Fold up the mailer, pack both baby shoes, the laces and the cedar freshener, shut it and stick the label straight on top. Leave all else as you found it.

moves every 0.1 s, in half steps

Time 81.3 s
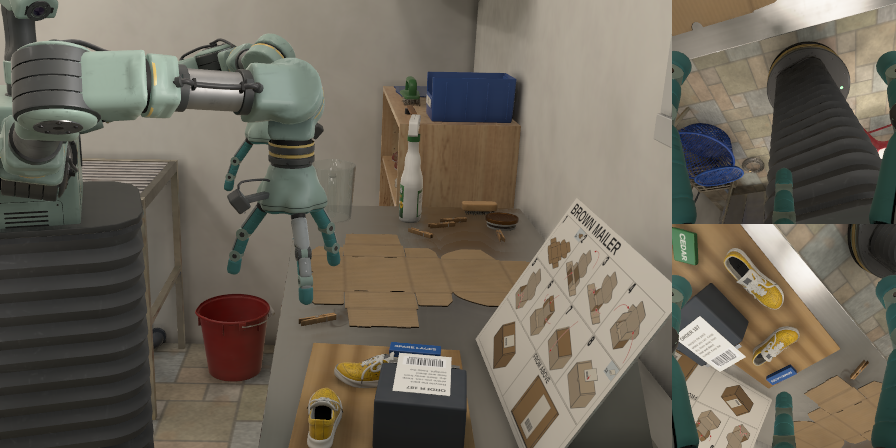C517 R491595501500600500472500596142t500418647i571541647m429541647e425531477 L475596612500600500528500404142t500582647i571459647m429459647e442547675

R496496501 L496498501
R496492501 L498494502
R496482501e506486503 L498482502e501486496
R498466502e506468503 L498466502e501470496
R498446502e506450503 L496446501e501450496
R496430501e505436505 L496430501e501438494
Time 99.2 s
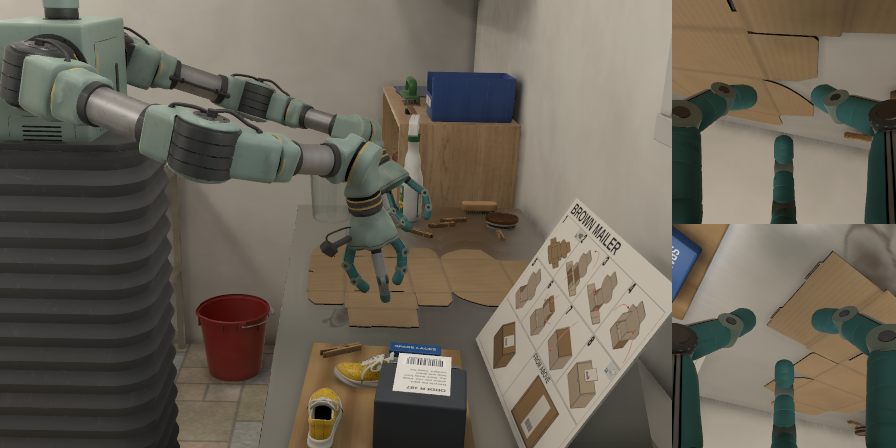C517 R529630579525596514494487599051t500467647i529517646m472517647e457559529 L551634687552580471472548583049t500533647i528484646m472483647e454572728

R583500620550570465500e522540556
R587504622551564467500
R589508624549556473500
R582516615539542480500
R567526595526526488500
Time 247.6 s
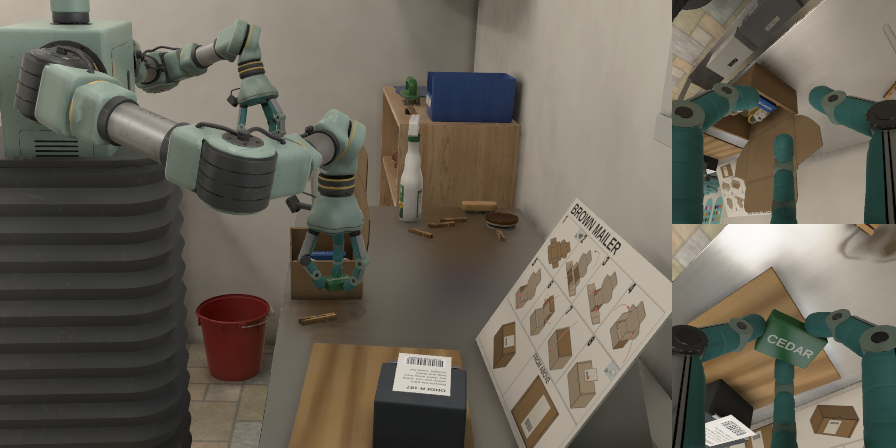C517 R506621562500600499592500540037t500475646i524514646m477514646e475560499 L467591700526594477523517596046t500531647i527485646m473484647e393558745

R485496666502508498500
R485496666502508498500e560502642
R485496666e552502651
R485498666500506500500i487497496m513496495e542504656
R486498662e531502656
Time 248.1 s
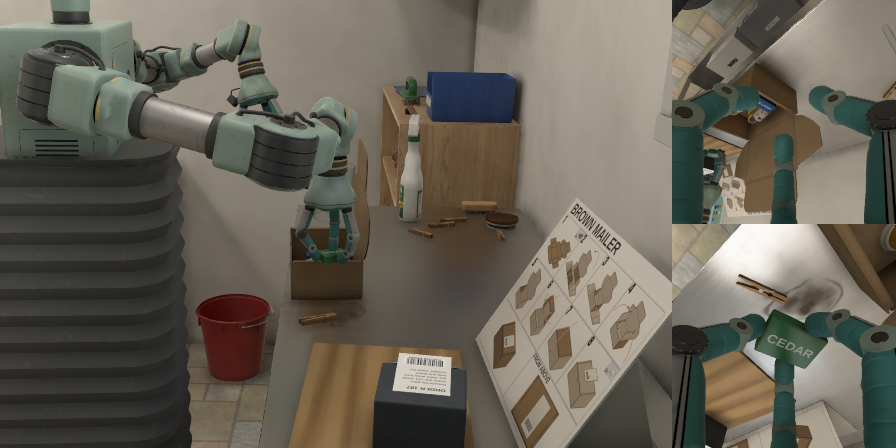C517 R503620595500600500594500535037t500475646i524514646m477514646e486560527 L467591700526594477523517596046t500531647i527485646m473484647e393558745

R485500655e520504653
R487502640
R488506620
R490514596t500503499i487497496
R493524574
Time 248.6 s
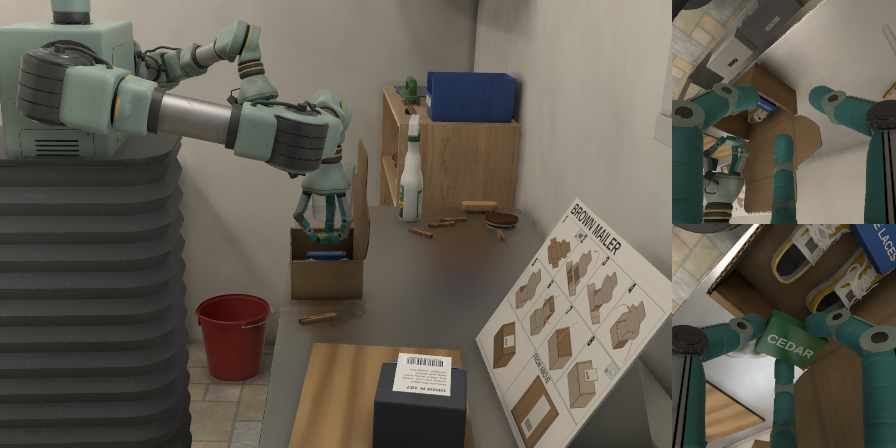C517 R501622623500600499594500534037t500475646i524514646m477514646e488560553 L467591700526594477523517596046t500531647i527485646m473484647e393558745

R497542546
R500558524m513497495
R503566507
R504562501
R505550497
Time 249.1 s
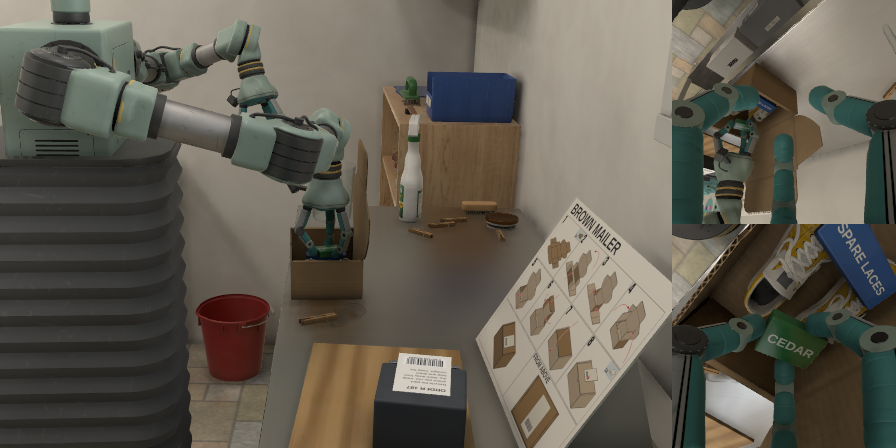C517 R501632629500600499594500534037t500475646i524514646m477514646e486568560 L467591700526594477523517596046t500531647i527485646m473484647e393558745

R502538498
R500524498
hold
Rm513497496
hold
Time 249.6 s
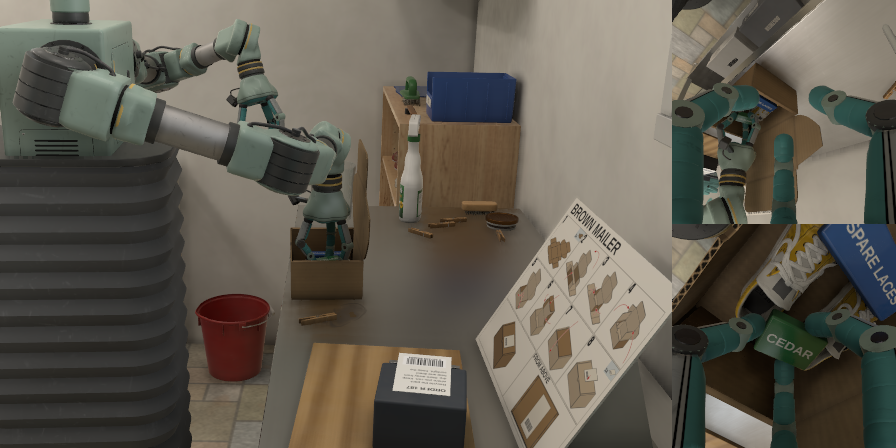C517 R502637629500600500594500534037t500475646i524514646m477514645e485571561 L467591700526594477523517596046t500531647i527485646m473484647e393558745

hold
Ri487498496
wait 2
Rt500501499i493499498m507499498
Rt500499500i500499500m501500500
Rt500498500i501501500m499501500
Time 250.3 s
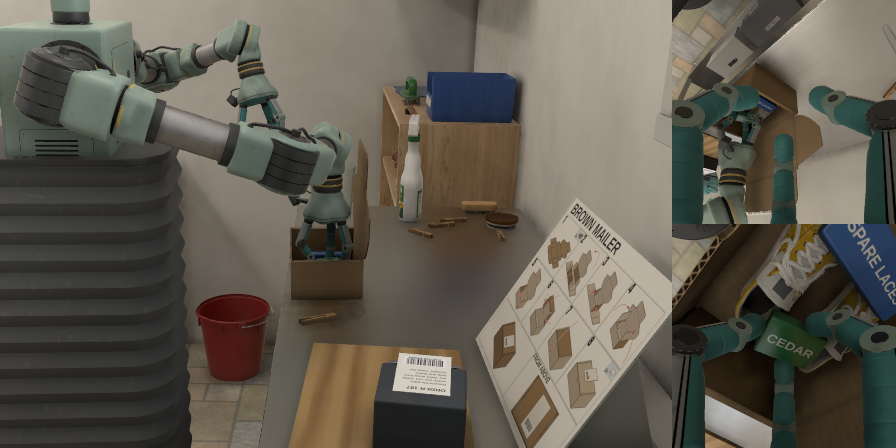C517 R502638629500600500594500534038t500474646i524514646m476514646e484572561 L467591700526594477523517596046t500531647i527485646m473484647e393558745

Rt500497500i502502500m498501500
Rt500496500i503503500m497502500
Rt500493500i505504500m495503500
Ri504502500m495503500
Rt500495501m497502501
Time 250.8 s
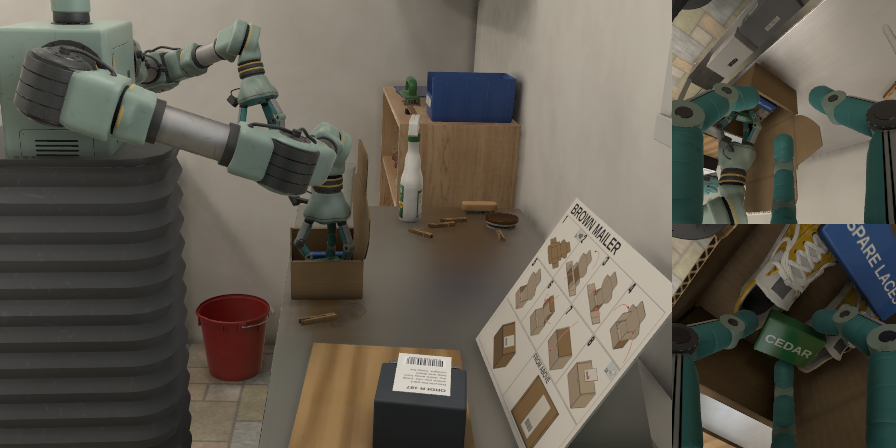C517 R502638629500600500594500534050t500468646i529517646m471517646e484572561 L467591700526594477523517596046t500531647i527485646m473484647e393558745

Rt500496501
hold
R498492498t500497501
R498480498
R498454498i500500501
R498420498t500501500e514452498
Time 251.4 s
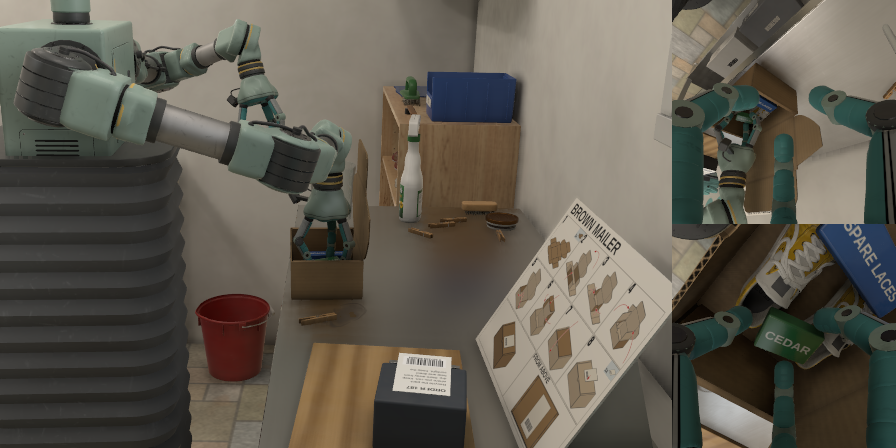C517 R502636629500600500594500534055t500463647i530517646m470518647e485570561 L467591700526594477523517596046t500531647i527485646m473484647e393558745

R497384495e521426495
R495354495502500500500e524402491
R488336486504500499500e523390479
R478328472510502499500e519388452
R464338446516502498500
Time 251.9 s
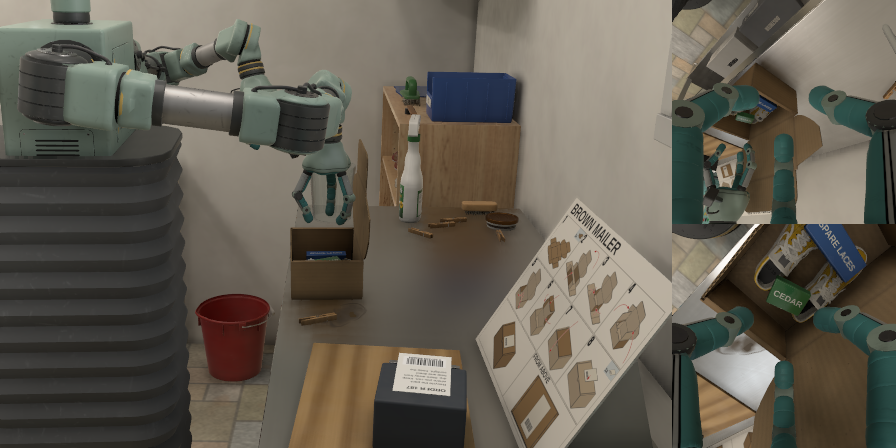C517 R501609628501600502594499534054t500465647i530517647m470518647e489552557 L467591700526594477523517596046t500531647i527485646m473484647e393558745

R454358412522502499500
R450392377527500498500
R454430348529500498500e474498308
R467462329531502498500
R484484320533502499500
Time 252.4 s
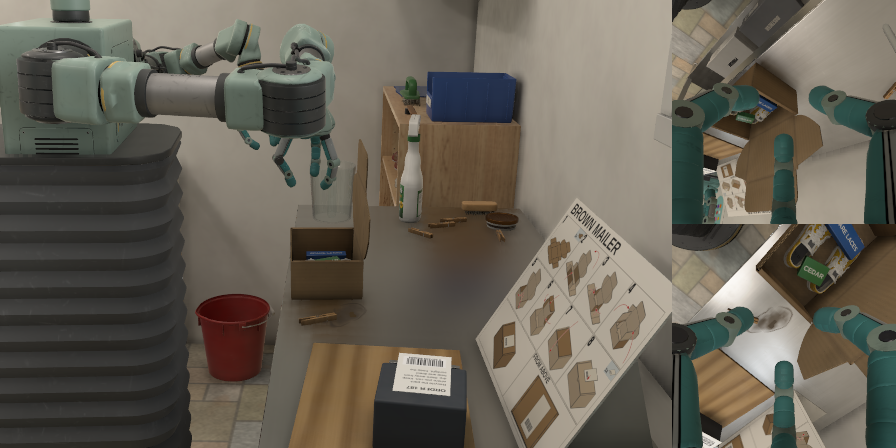C517 R493589606503598519594491533054t500465647i530517647m470518647e488543525 L467591700526594477523517596046t500531647i527485646m473484647e393558745

R503496316533502499500
R519500317531500497500
R528502322525500498500e379550332
R535500331519500497500e388538370
R536500354
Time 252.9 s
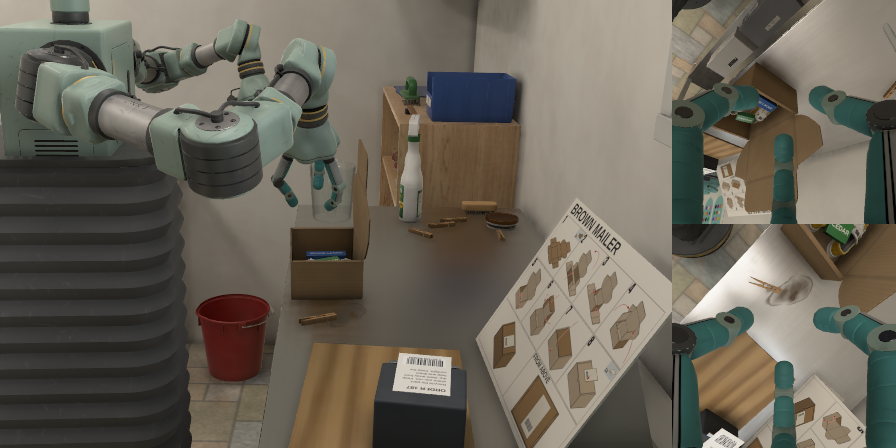C517 R497588572504592538594484529054t500465647i530517647m470518647e467553488 L467591700526594477523517596046t500531647i527485646m473484647e393558745

R534498380506500499500
R525498415
R514498449
hold
hold
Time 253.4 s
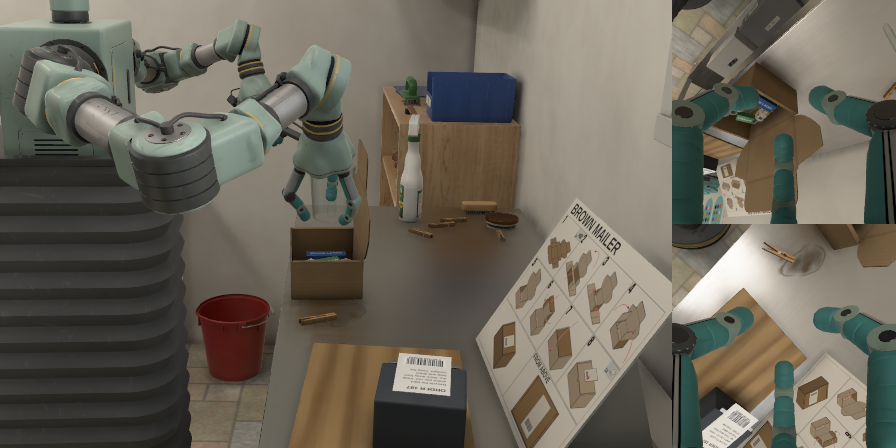C517 R502588556504591541594482529054t500465647i530517647m470518647e457554478 L467591700526594477523517596046t500531647i527485646m473484647e393558745

hold
R498498500
hold
hold
R498498498
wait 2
B500501500
B496508500
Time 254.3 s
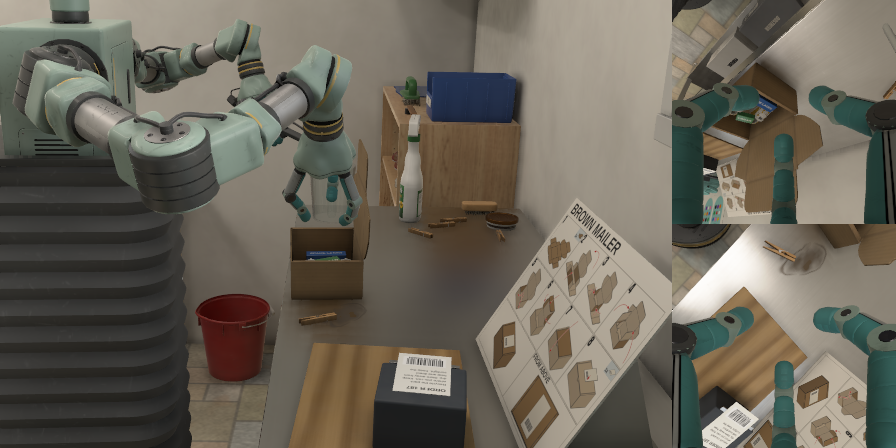C517 R502588555504591541594483529054t500465647i530517647m470518647e457554478 L467591700526594477523517596046t500531647i527485646m473484647e393558745

B489521499
B482536497
R488492514 B477547496
B474552497
B474552497
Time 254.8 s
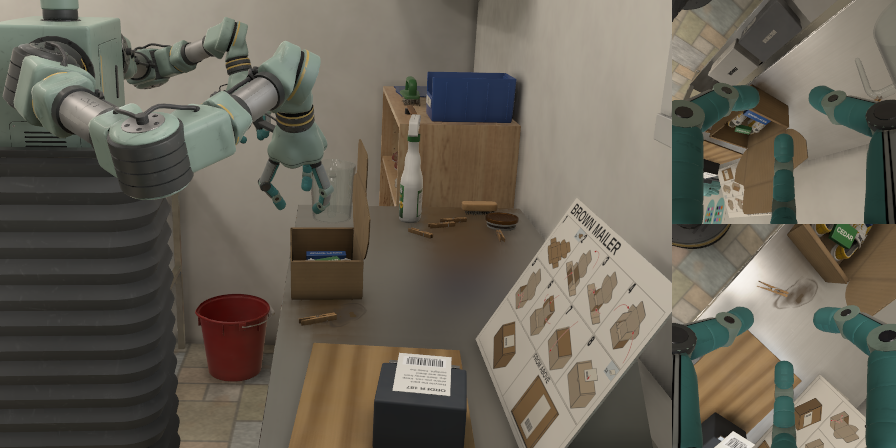C517 R491588571505591541594482528054t500465647i530517647m470518647e446554494 L458591716526594477524517596046t500531647i527485646m473484647e384559762

B478545497
B484533497
B492516499
hold
hold
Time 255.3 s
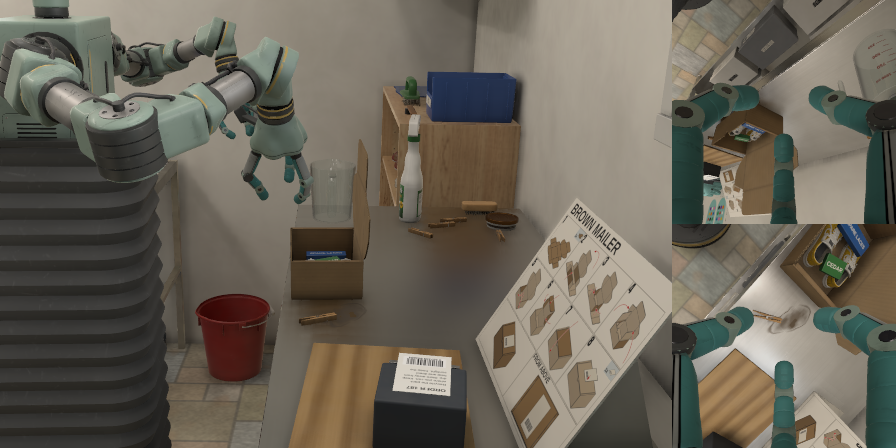C517 R484589584505591541595483527054t500465647i530517647m470518647e437555507 L450591729526594477524517596046t500531647i527485646m473484647e378558776

hold
hold
hold
hold
hold
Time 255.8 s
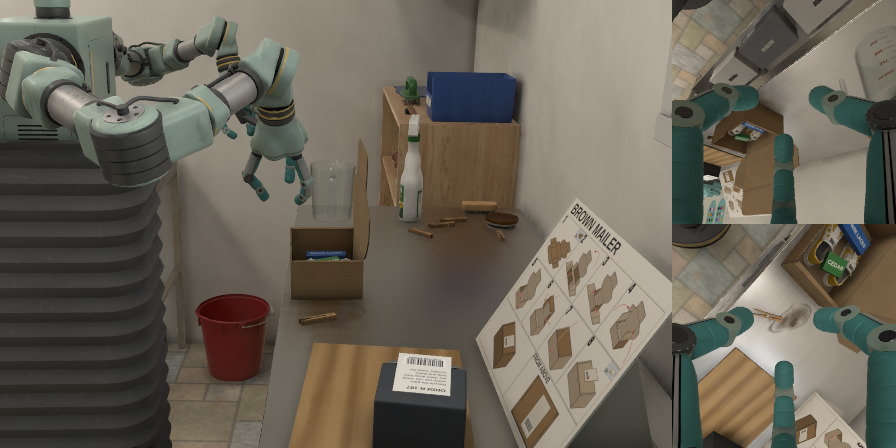C517 R483588584505591541594482528054t500465647i530517647m470518647e437554507 L450591729526594477524517596046t500531647i527485646m473484647e377558775

hold
hold
hold
hold
hold
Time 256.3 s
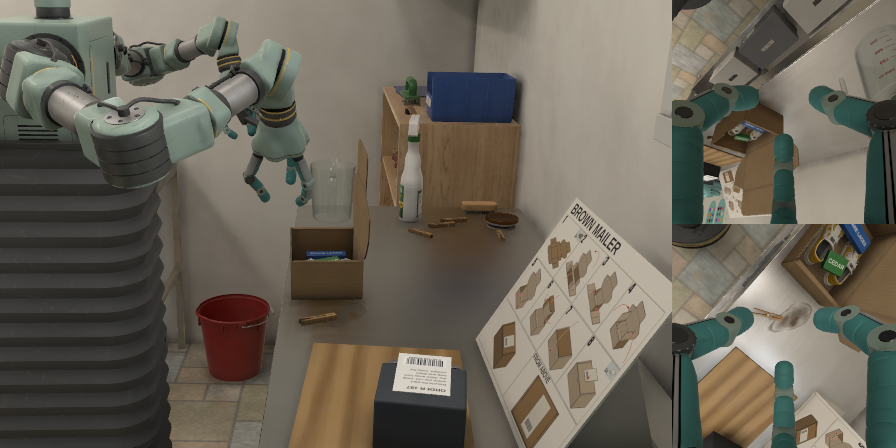C517 R484589583505591541595483528054t500465647i530517647m470518647e437554507 L451591728526594477524517596046t500531647i527485646m473484647e377558775

hold
R513494510508502503500t500507500i494496500m506496500 L506506485500498502500t500495500i496502500m505503500e529514494
R532492517515502508500t500508500i495497500m505497500 L519512464501496504500e558524488
R547490523522504513500t500505498i494496498m506496498 L532518448501494504500t500495500
R555490526524504514500t500504500i497498500m503498500 L539520441503492505500t500496500i496502500m504502500
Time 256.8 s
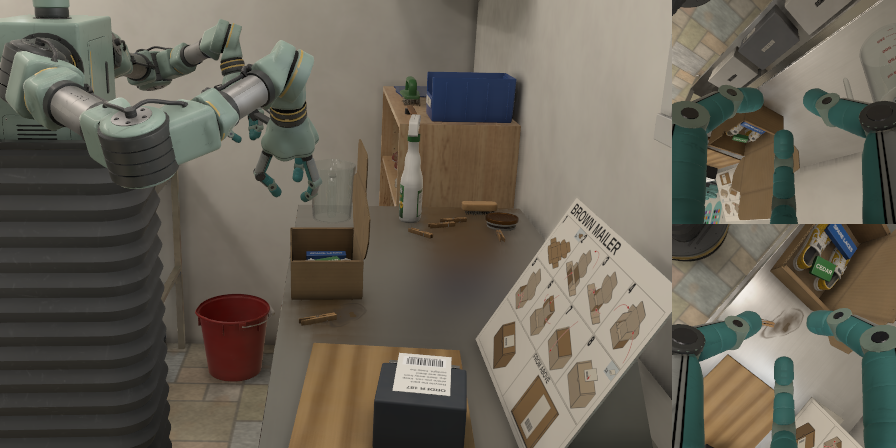C517 R488588586501588547596485525041t500471646i524514646m475514646e440555509 L453593724524594478522517596036t500526647i523487646m478487647e383561774

R560488529528504516500t500505500i495497500m505497500 L542524433503492507500t500499500i499500500m501501500
R581484540538506520500t500504501 L555532413505488509500t500492497i491505497m510506496
R603478554547506525500t500501500i498499500m502499500 L572540394504486511500t500499500i498501500m501501500
R620478560554508530500t500505499i494497498m506497498 L585548379506484513500t500492497i490506496m510506495e667560408
R626480561556508531500t500502500i499500500m501499500 L590550374506484513500t500503502i502499502m497498502e661552397
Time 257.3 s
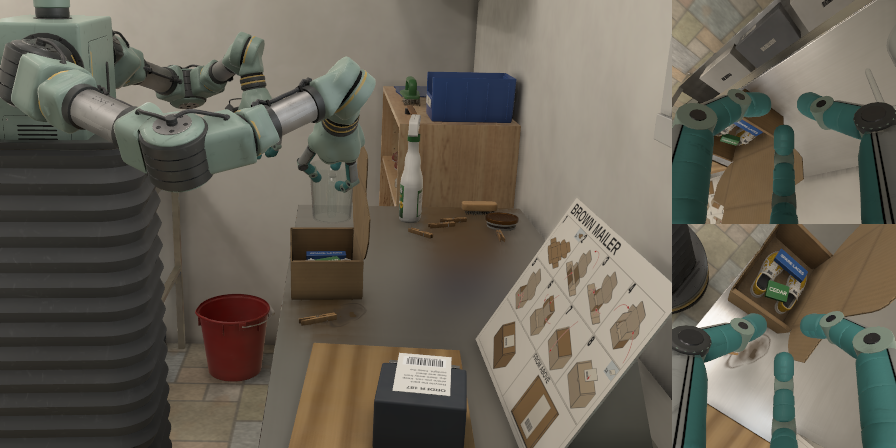C517 R504584595491574567598494520032t500476647i520512646m479512646e450559521 L465600709520596482513516598024t500521646i518490645m483490645e408571765

R618484560552510528500 L587548379506484513500t500502501e643542394
R605486558547510525500e575510635 L580544386504484511500e623532395
R578496562538508520500e563514633 L575544390504484511500e612528389
R540512573524504514500e542530611 L578546384504484511500e605528376
R509528578e520540580 L580552383506484513500e599528365
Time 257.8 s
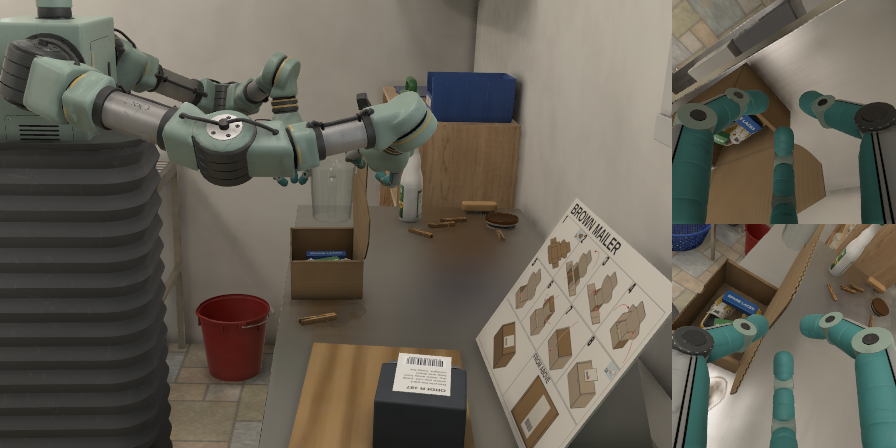C517 R524583610484547587599506515030t500477647i520512647m480511647e463562545 L483611684512598487500513599029t500523647i520489647m481489647e433578745

R491534573 L573558390506486513500m499500500e583532367
R489530561 L556564409508490515500
R488526553 L534572436508494515500
R487520545501498492500 L516572462506498513500
R489512531504490474500 L503558482505498509500
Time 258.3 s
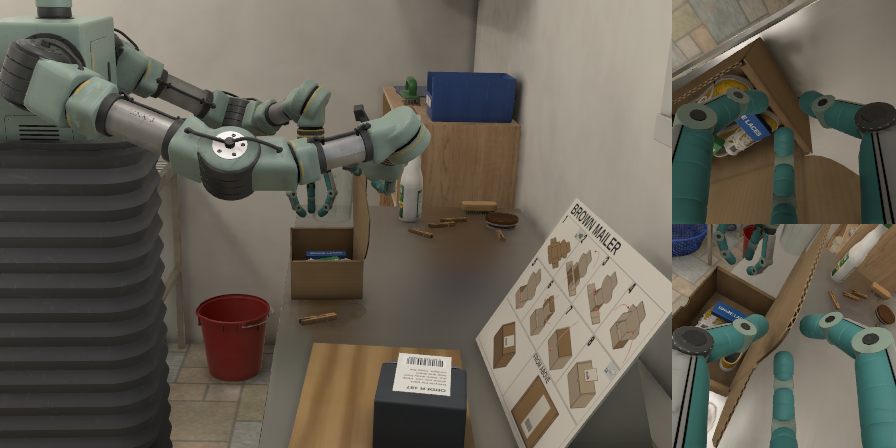C517 R522589620484546587599506515030t500477647i520512647m480511647e463569551 L493623670503600492494508599030t500523647i520489647m480489647e445583724

R493502519504480456500 L497540493501500504500
R497496510506474444500 L498526500
R497492506507472438500 L498520500
R498492502509472437500 L498512500
R494492501509474437500
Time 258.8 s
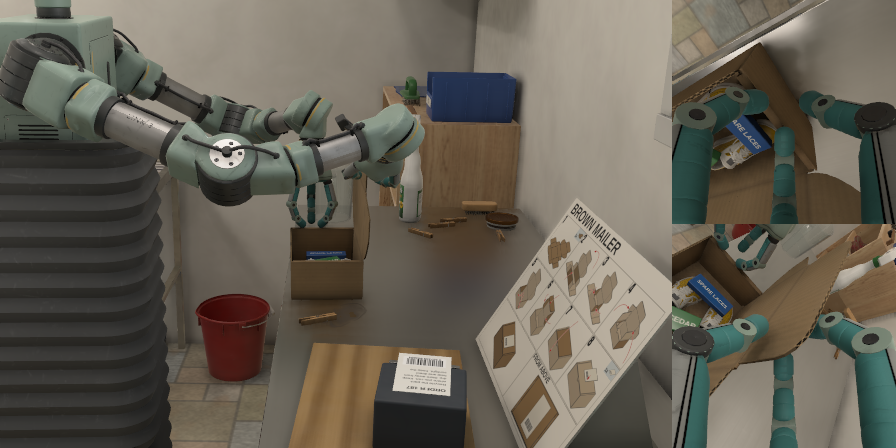C517 R522589623486547587592472529030t500477647i520512647m480511647e462573552 L493629669501600493493507600029t500523647i520489646m480489646e444587721

R490494501506480434500 Li500499500m500499500
R482496501504486434500
R476496500504494432500
R472498500504498430500
R470500498504500430500i501498500e447568464 Lm499498501
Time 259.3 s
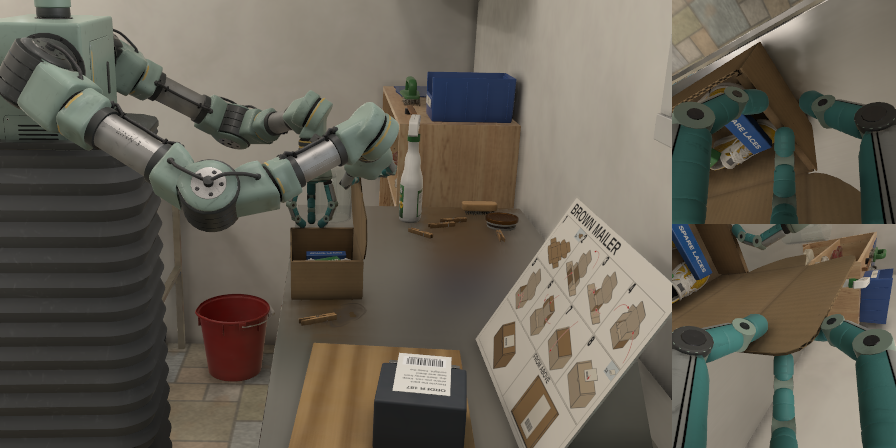C517 R519588623502547588564431535031t500476647i518514647m480511647e456582547 L493629669501600493494507600030t500523647i520489646m480489646e444587721

R470504500504500430500 Li499498501
R472508498502500430500t500501499i502496500
R472512500502500430500
R474516498502500430500 Li500498502
R476520498503500428500t500502499i503494500
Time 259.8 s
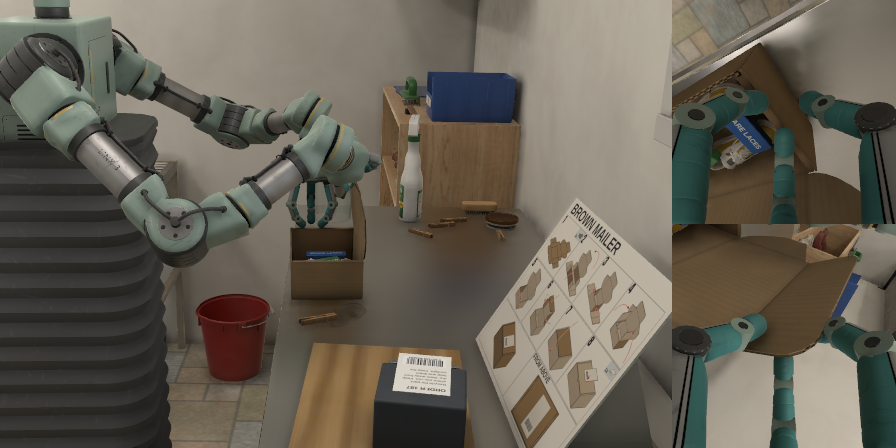C517 R514589622522538590526409532032t500476647i518517647m480511647e445596542 L493629669501600493493507600030t500523647i520489646m480489646e444587721

R478522499503500428500i503493500 Lm500498502
R480524501503500428500t500503499i502492500
R482526501502500430500i502491499e431580542
R484528502502500430500i502490499e432576551
R486528500502500430500i502490499e433570559
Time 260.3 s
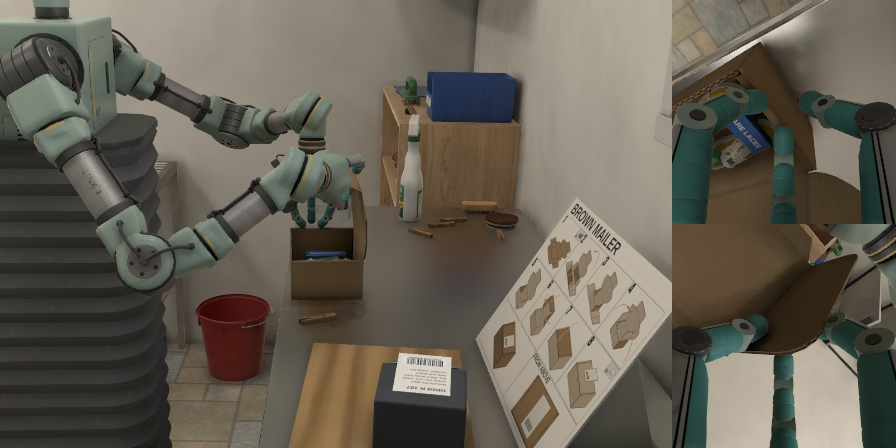C517 R511593622537521591481406529031t500477646i521513647m480511647e431611547 L493629669501600492493508600030t500523647i520489647m481489647e444587721

R490530501504500430500i501491499
R492530501504500430500i500492499
R494530501504500430500 Lm499498500
R496530501505500428500i499493499
R498530502505500428500t500501500
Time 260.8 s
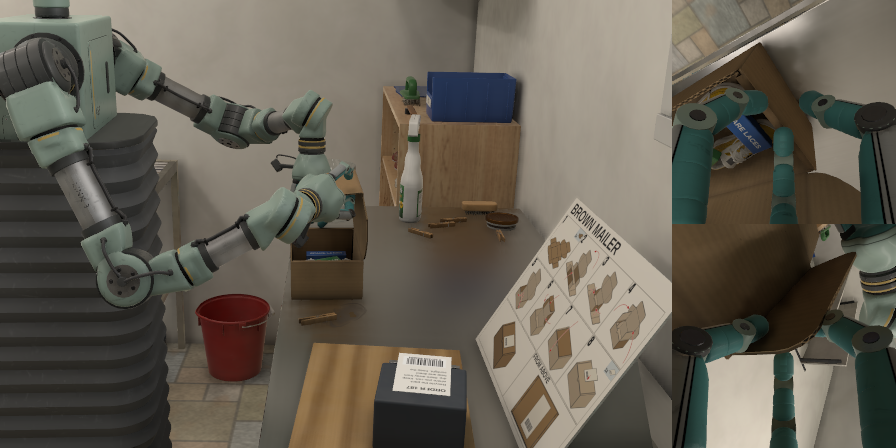C517 R509597622541499591440425526030t500477646i521510647m480511647e420621558 L493629669501600492493508599030t500523647i520488647m480488647e444587721

R502532500504500430500i499494499
R502528500503502438500i499494499 Li500499501
R502520500503502456500t500501500i499495499
R502508500504500486500t500499500 Li501499501
R502496498508498526500i500496499 Lm499499501
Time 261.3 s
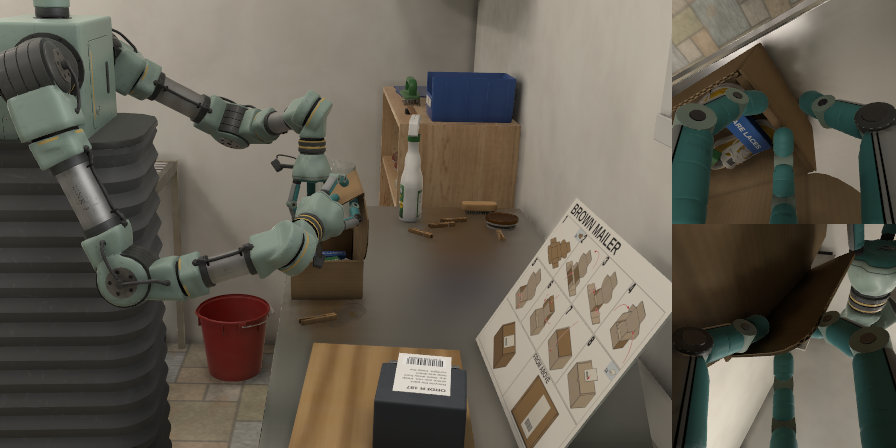C517 R509601622539484591419447525029t500478646i520509647m480511647e417624568 L493629669500600492494508599030t500523647i520488647m480488647e444587721

R502488498512496558500e504494470
R500484498515496577500i500497499
R500484498516496585500 Li501500501
R500484498517498588500i500498499
R499482492517498589500
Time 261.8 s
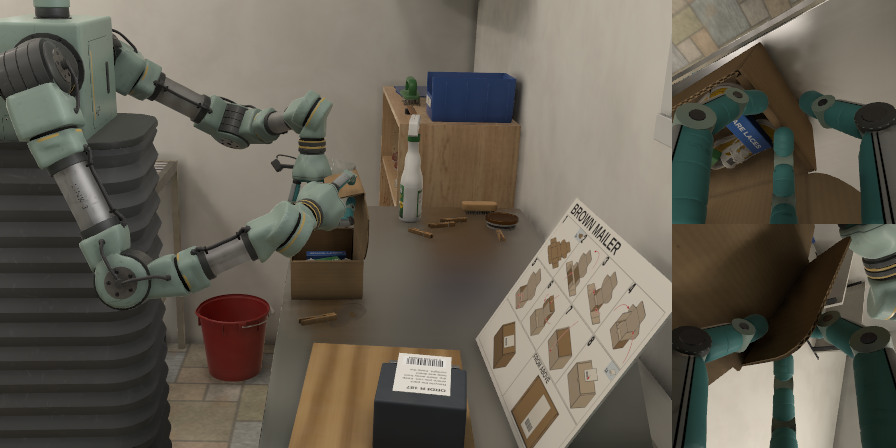C517 R510599622542496591457411517029t500477646i520509646m480511647e418622560 L493629669501600492494508599030t500523647i520489647m480488647e444587721

R492480474517500589500i501499499
R484474457515500589500 L498498502
R477468438511502587500e514448391 L501474506
R478466430501498575500i500499500 L508442513498504498500
R492470434483484548500i499500500 L517402525488514496500m499500500e516450527
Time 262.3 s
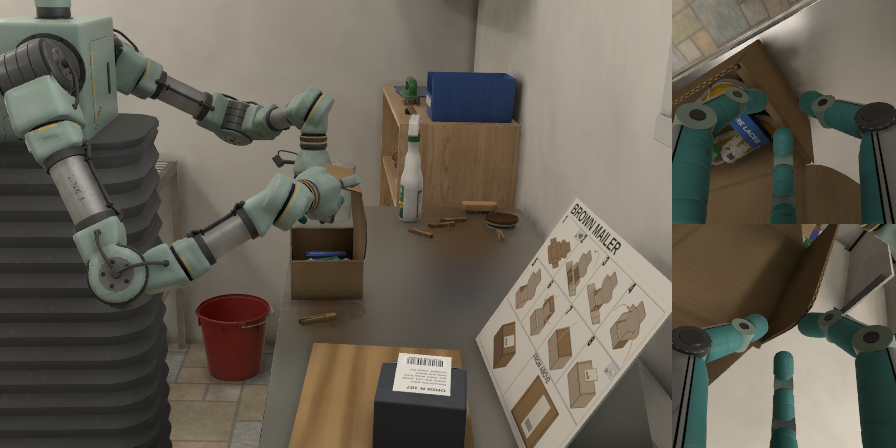C517 R508595612539515591512401511030t500477646i521509646m480511647e421614541 L494625669501600492494508600031t500523647i521488648m479487647e445585722

R506474444465468521500 L523372538479526493500i499500499m500501499e513440538
R523482455450454497500i499502501 L529354551469540491500m501501499e508438544
R532486462442446483500i500502501 L544354559461548490500e509442534
R537490467439442477500 L567382567457552492500
R537490469439440475500 L585418567455552493500
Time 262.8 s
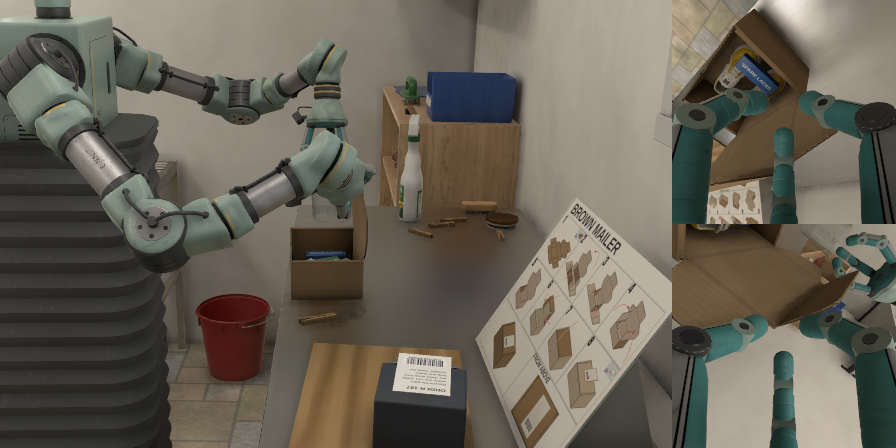C517 R512593604512545588500411545030t500477646i520511647m480511647e439593531 L503599679501595470522529593030t500523647i520488647m480488647e447573729

R537490469441442475500 L592452560455550493500
R535490469441442475500 L586478547460544494500
R533490470441442475500 L564514516473530494500
R532492474441442475500 L540538490
R530498478443446477500 L517542480
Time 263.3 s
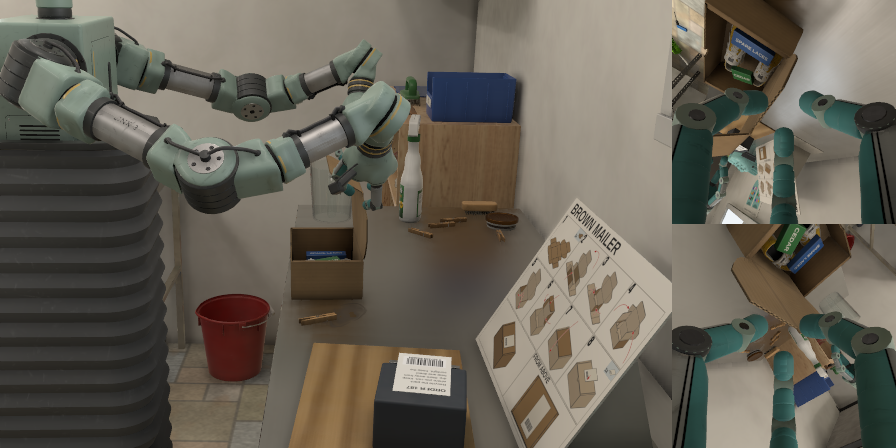C517 R518593598493573568467434567030t500477646i520511647m480511647e457571539 L517597685494587451543546578030t500523647i520488647m480488647e453569721

R528510490450452480500 L504526486500502498500
R523530507466468487500
R519550525 L496504497
R507560533492494497500 L496516489
R499560534 L495532479
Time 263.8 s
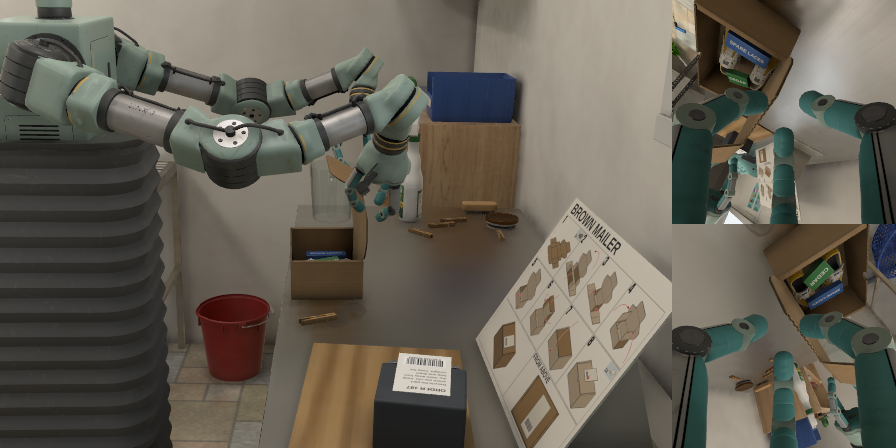C517 R523601600487587548447453570030t500477646i520511647m480511647e464565551 L518602683495587451544546577030t500523647i520488647m480488647e453571718

R491556531 L492544471e499534465
R490550529 L492546471
R491534519 L491532478
hold
R495504505
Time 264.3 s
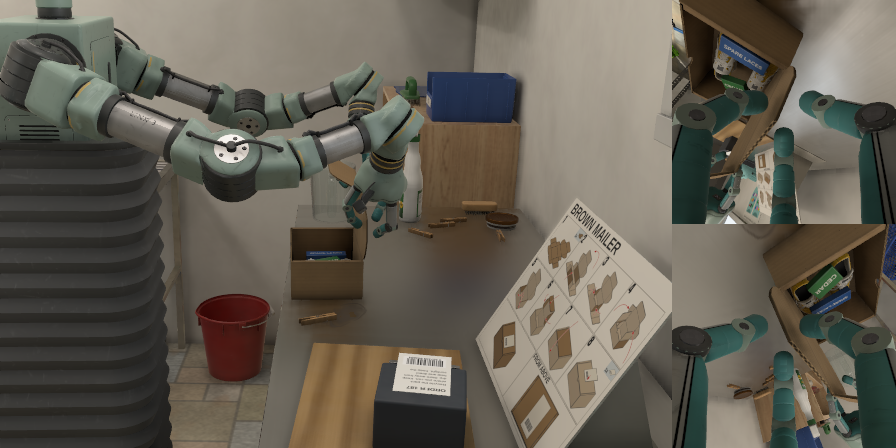C517 R523609604487587548446453570030t500477646i520511647m480511647e463571554 L517609678495587451544546577030t500523647i520488647m480488647e452577714

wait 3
R496496499
hold
R494494499
hold
hold
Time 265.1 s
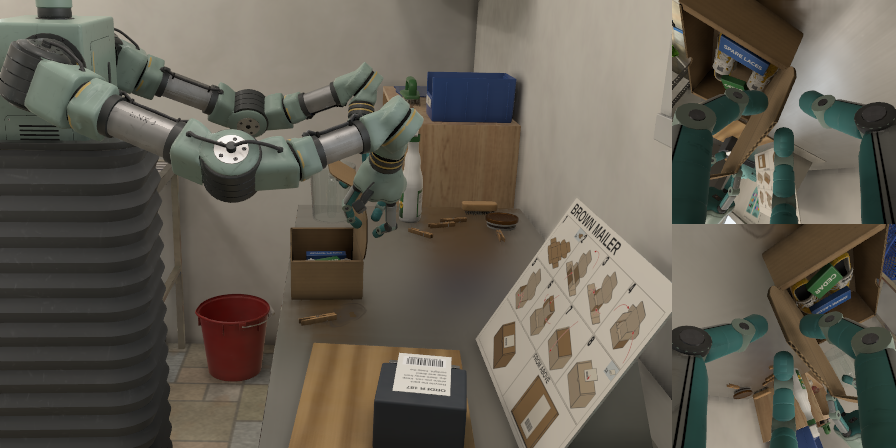C517 R522609604488587548446453571030t500477646i520511647m480511647e463571554 L517610678495587451544546577030t500523647i520488647m480488647e452577714

hold
Ri499500500m501500500 Lt500499500i499501500
Rt500504500i495497500m505498500 Lt500495500i496503500m504502500
hold
Rt500504500i495497500m505497500 Lt500495500i496503500m504502500
Rt500504500i495497500m505497500 Lt500495500i495502500m504503500
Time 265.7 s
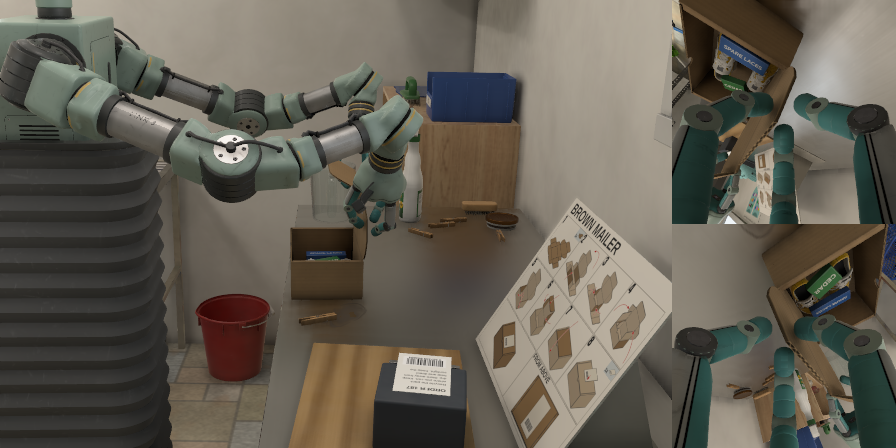C517 R522609604487587548447453571020t500481646i515509647m485509647e463571553 L517610678495587451544546577020t500517647i516491647m484490647e452577714

Rt500504500i495497500m505497500 Lt500495500i495502500m504503500
Rt500504501i495497500m505497500 Lt500495500i495502500m504503500
Rt500504500i495497499m505497499 Lt500495500i495503500m505503500
Rt500505500i494497500m505497500 Lt500495500i495503500m505502500
Rt500506500i499500500m505497500 Lt500495500i495503500m505502500
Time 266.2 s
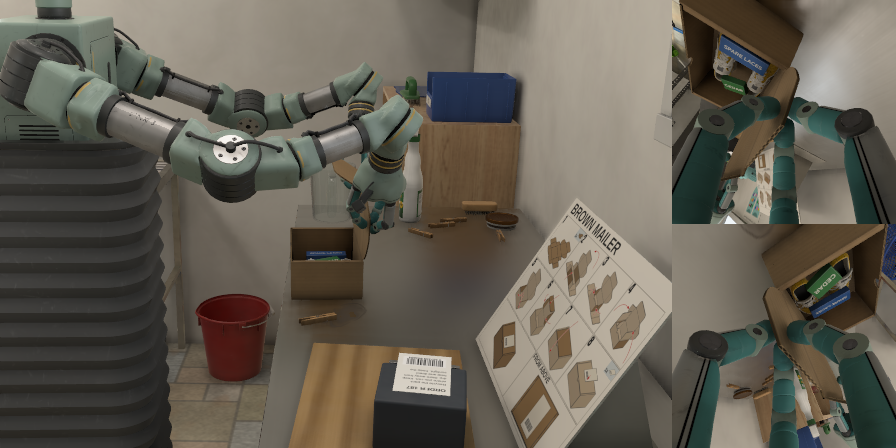C517 R522609604487587548446453571007t500487647i510505648m491505647e463571553 L517610678495587451544546577006t500510647i510494647m490494647e452577714

Rt500505500m500501500 L496496499t500495500i500501500m505503500
Rt500505500m499501499 Lt500494500i500500499m505503500
Rt500506499i500500499 Lt500492495i488507493m509505494
Rt500507496i489493494m510494495 Lt500482487i474516481m522513482
Rt500517488i475485482m524486483 Lt500473479i463522467m532519468
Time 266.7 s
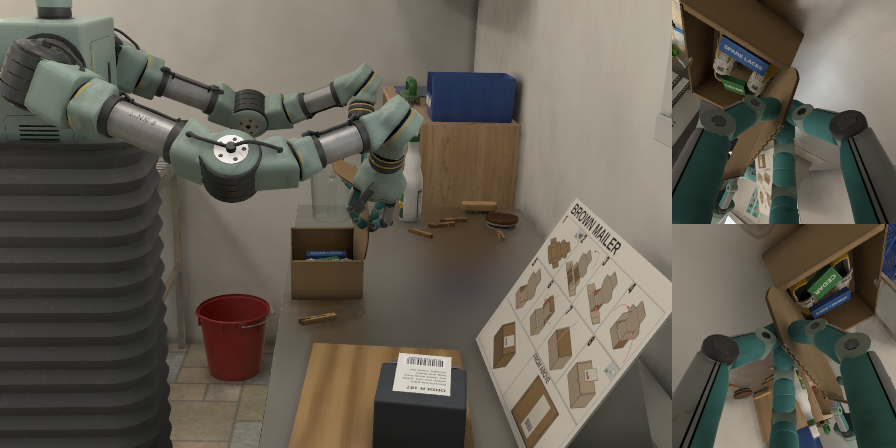C517 R522609604487587548447453571003t500493647i511506647m492505646e463571553 L517610678495587451544546577000t500507646i509495647m494497646e452577714

Rt500526480i464479468m534480470 Lt500472478i463521464m533519467
Rt500527479i464479465m534481467 Lm532518468
R488496496498510498500 L488494500500490498500i464521465
R479498495499526494500i465480466m533482468 L478494497501474496500
R469498493499540494500 L469494493501460496500
